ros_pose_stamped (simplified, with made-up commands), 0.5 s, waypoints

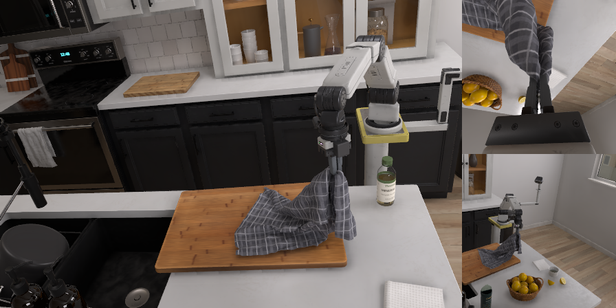R 650 -199 273, 5 3 -100, -49 87 0, 3. Camera 1486 -233 819, -84 -23 -49, -17 97 -16
pose: {position: {x: 0.6499, y: -0.1987, z: 0.2727}, orientation: {x: -0.252, y: 0.967, z: 0.008, w: 0.026}}
gripper: {position: 0.0031}

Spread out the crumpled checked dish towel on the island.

pose: {position: {x: 0.6215, y: -0.1529, z: 0.1927}, orientation: {x: -0.336, y: 0.942, z: 0.003, w: 0.005}}
gripper: {position: 0.0049}
